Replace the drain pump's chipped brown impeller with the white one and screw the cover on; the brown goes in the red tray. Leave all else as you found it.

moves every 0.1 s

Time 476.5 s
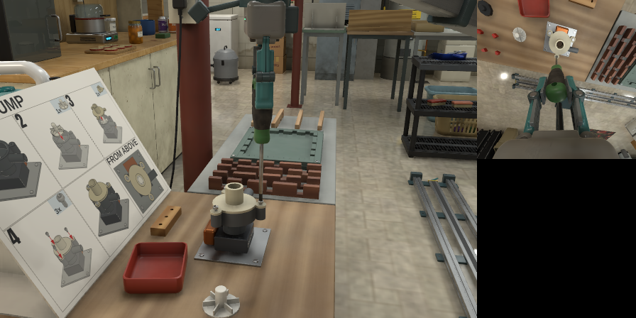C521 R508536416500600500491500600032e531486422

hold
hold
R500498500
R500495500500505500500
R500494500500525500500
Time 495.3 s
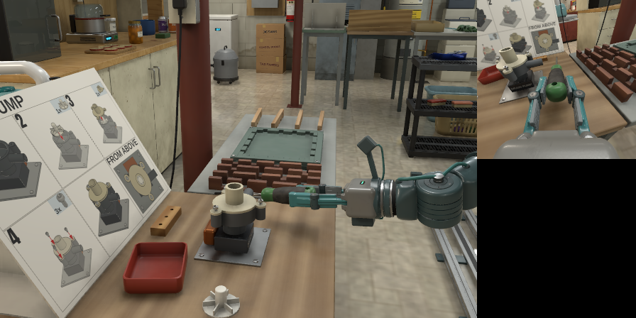C521 R527588435408513536538508592032e601571424

R501538502513498505500
R500526501508499503500
R500515501
hold
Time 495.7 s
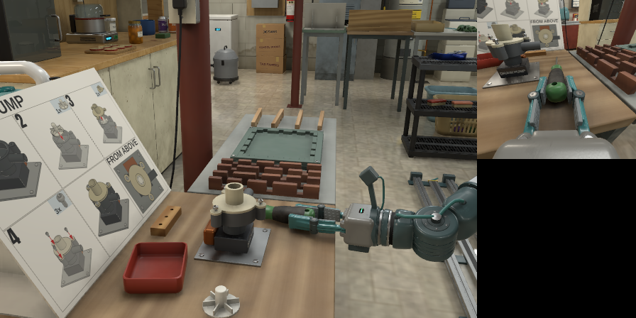C521 R527597435407506536536500593032e601585424

R500503500
R500501500500500500516
hold
hold
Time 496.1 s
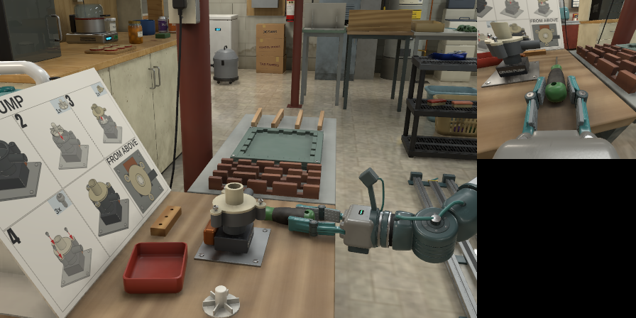C521 R527598435407506536536500593045e601585424

hold
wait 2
R500496500
R501491500
R501484499498501499500
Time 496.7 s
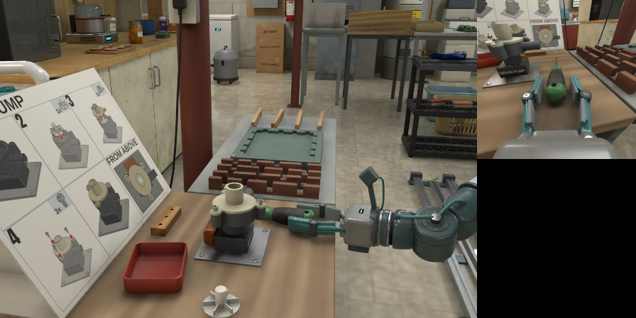C521 R527597435407506536536500593048e601584424

R501478499496501499500
R499472498491501498500
R498469497485502497500
R495467496478503496500
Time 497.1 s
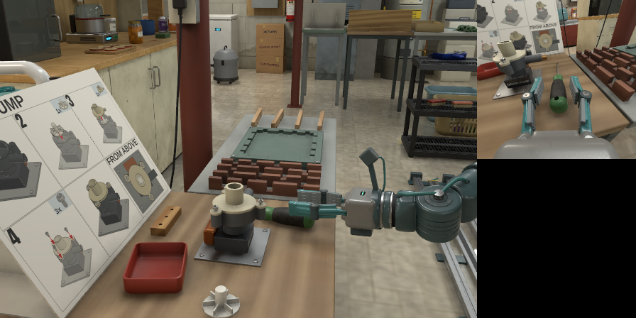C521 R527588435408511537538507592048e601575424

R493468495472505495500
R490470495468507494500
R489473494465509492500
R487475493464511490500
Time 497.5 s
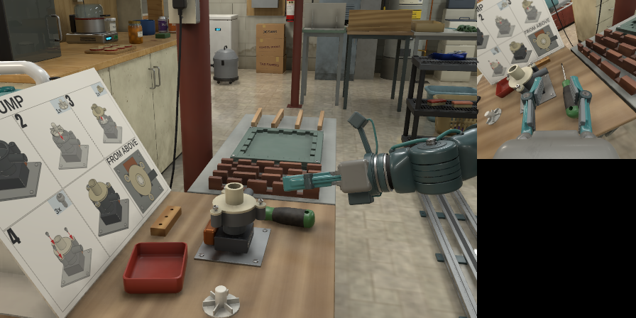C521 R524578433412531536546535582048e597557423

R485476492465512488500
R483477491467513484500
R481478490469513481500
R478480488472513477500
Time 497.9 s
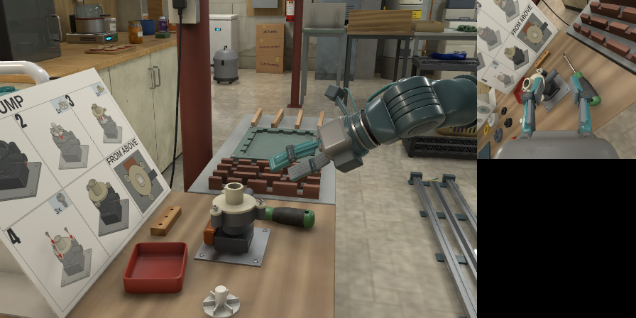C521 R520571431423555532562552559048e585537422

R475482486475511473500
R472485484478509469500
R471488483480506467500
R470493482482503466500
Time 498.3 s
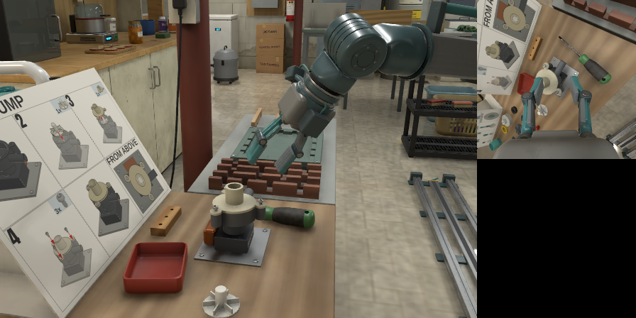C521 R510564425453586519586539534048e560519422

R469498483485500466500
R471502485487498469500
R475505487490497474500
R482506490492497481500
